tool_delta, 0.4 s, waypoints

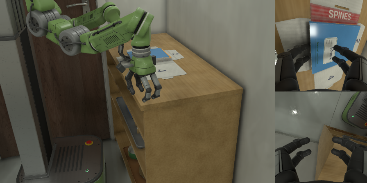R -4 469 925, 0 100 0, -54 0 84, 55, tips 18 -35 135, 18 35 135, -18 36 136, -18 -36 136. L -41 514 1494, 41 90 10, 88 -43 22, 65, tips 18 40 142, 18 -41 145, -18 -41 143, -18 41 142. Base. Camera 545, -2 44 90, 100 5 0

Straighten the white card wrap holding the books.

R500500500500500500499t500499501i500500500m500500500r500500500 L500492489500500500501t500500500i500500498m500500500r500500500 B500500500
